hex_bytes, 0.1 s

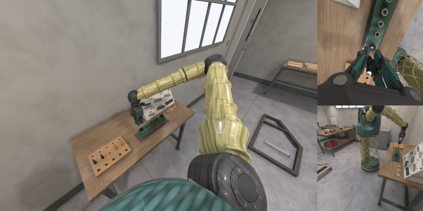R -150 616 538, 0 100 -1, 68 -1 -73, 16. Base. Camera 1607, 0 64 77, 100 0 0

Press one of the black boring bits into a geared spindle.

8E380D828800800800FFF800800800
